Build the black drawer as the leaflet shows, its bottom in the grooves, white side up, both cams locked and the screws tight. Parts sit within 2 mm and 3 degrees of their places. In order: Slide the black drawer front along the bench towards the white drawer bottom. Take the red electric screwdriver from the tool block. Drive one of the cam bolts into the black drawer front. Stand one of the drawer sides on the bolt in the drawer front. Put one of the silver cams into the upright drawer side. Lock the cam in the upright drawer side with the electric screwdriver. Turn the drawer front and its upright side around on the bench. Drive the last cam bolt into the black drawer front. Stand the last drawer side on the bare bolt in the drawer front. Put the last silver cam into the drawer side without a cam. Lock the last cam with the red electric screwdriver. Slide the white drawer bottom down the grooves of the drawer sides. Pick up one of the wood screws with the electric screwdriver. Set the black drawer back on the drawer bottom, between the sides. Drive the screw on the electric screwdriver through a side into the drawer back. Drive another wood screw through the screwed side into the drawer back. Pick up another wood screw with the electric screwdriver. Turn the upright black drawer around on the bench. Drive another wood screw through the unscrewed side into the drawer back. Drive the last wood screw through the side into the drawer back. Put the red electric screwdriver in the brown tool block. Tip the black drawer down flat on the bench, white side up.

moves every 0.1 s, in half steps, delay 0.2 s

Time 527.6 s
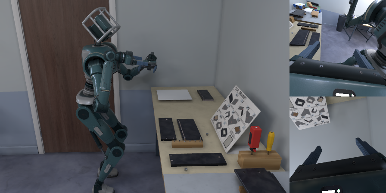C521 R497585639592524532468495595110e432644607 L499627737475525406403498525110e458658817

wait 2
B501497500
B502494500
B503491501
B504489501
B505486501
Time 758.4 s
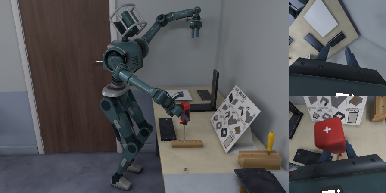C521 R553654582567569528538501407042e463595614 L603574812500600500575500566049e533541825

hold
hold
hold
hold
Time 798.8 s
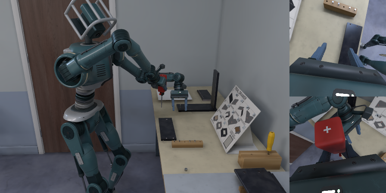C521 R523628630538570561584501446042e468540552 L552665632502587450400500496069e490629703

B495463501
B496464501
B496465500
B496466500
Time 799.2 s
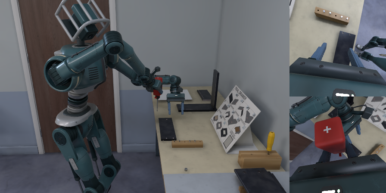C521 R515628616538570561585501447042e461540538 L545665618502587450400500496069e482629689

B496467500
B496469500
B496471500
B497474500
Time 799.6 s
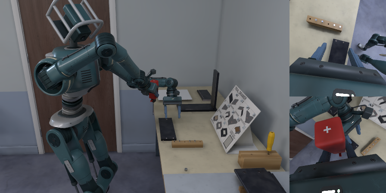C521 R509628603538570561585501447042e454540525 L538665605502587450400500496069e476629676

B497475500
B497477500
B498479500
B498481500
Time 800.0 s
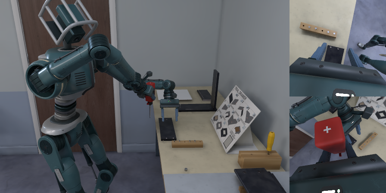C521 R504628594538570561585501447042e449540516 L533665595502587450400500496069e471629666

B498483500
B498486501
B499489500
B499491500
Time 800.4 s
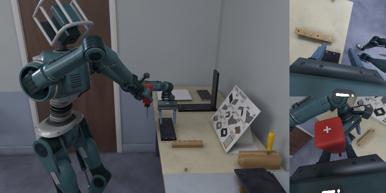C521 R501628587538570561585501447042e446540509 L530665589502587450400500496069e467629660

B499493500
B499495500
hold
hold
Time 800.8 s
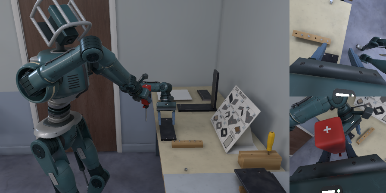C521 R499628584538570561585501447042e445540506 L529665586502587450400500496069e466629657

hold
L530492501504496485534
L559482500508492470540
L570476499509490464500
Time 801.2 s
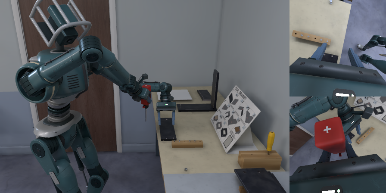C521 R499628585538570561585501447042e445540506 L531665586506587451400504495069e466629657

L570474502511490463500
L567470502511492463500
L565466498508496463500
L562462498508498463500
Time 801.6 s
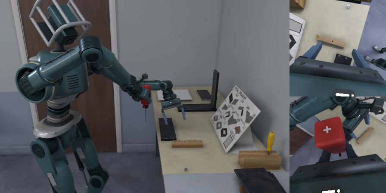C521 R499628584538570561585501447042e445540506 L546659586532585458405530490105e469627655

L560460499510500461500
L555456495510502461500
L550454491508504463500
L544452489508506463500
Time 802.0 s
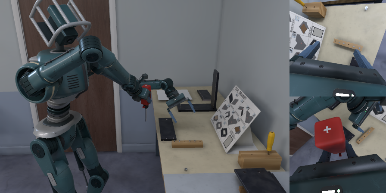C521 R499628584538570561585501447042e445540506 L558650585555576464418556493109e471626653

L540450487508508463500
L536448485506510464500e509490499
L532448483507512465500
L527450479507514465500
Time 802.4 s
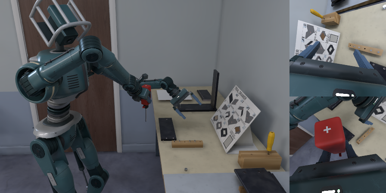C521 R499628584538570561585501447042e445540506 L567640582571560464436576501109e473625652

L520450473507516465500
L514452471509516467500
L510454469509518467500
L504458468508520470500
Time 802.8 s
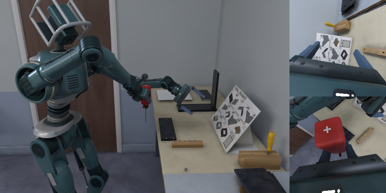C521 R499628584538570561585501447042e445540506 L572629577580543459457590512109e474624651

L500460468508522470500
L495464465509524471500
L489468464511524470500e508482511
L483472463510524473500
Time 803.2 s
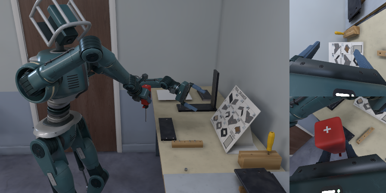C521 R499628584538570561585501447042e445540506 L571620570581528448481595523109e475622651

L481476462512526475500
L476482463513528476500
L475488464513528476500
L469492463511530478500
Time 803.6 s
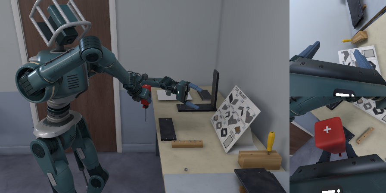C521 R499628584538570561585501447042e445540506 L567615562574518436505594533109e477617654

L465498464512530479500
L463502468513530481500
L460508467516530481500
L460514472517530483500
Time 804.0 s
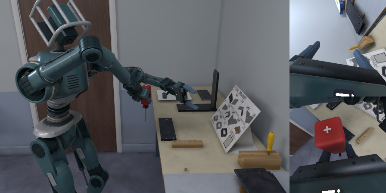C521 R499628584538570561585501447042e445540506 L560615555561514422528588538109e480608658

L457520474517530486500
L457524481517530486500
L455532485520532486500e520416486
L455536488521532488500e518432477
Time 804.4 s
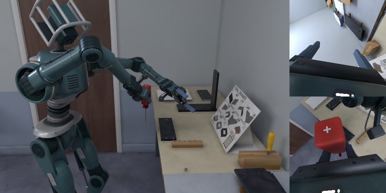C521 R499628584538570561585501447042e445540506 L552618549545517413547579540109e486590658

L453542489522530489500e516444474
L454544493522530489500e512452472
L456546500522530489500
L457550506523530491500
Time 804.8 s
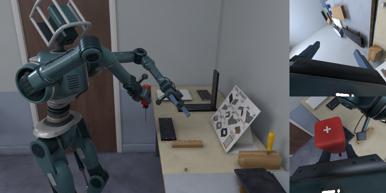C521 R499628584538570561585501447042e444540506 L542626548527528408563567539109e489577653

L460550509526530492500
L460552513526528492500e507482478
L463554517526528492500e504494488
L465556523525528494500e504498488
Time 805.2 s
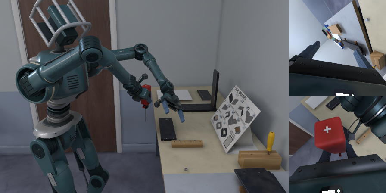C521 R499628584538570561585501447042e444540506 L534637550510543410575556535109e490571648

L468556527525526494500e504494485
L469556532528526495500e504498488
L471554535530526494500e504498488
L474558543531526495500e504502488
